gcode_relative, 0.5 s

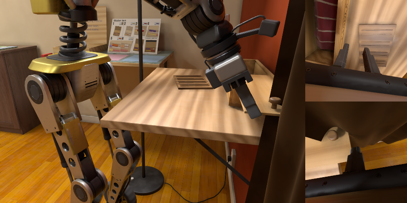R 608 -125 100, 50 15 -85, 29 -96 0, 0. L 394 319 158, 9 2 -100, -95 -28 -9, 34. Base. Camera 645 -569 271, -48 80 -35, 86 51 -1

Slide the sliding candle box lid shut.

T1 G91 G1 X-26.9 Y100.0 Z0.1
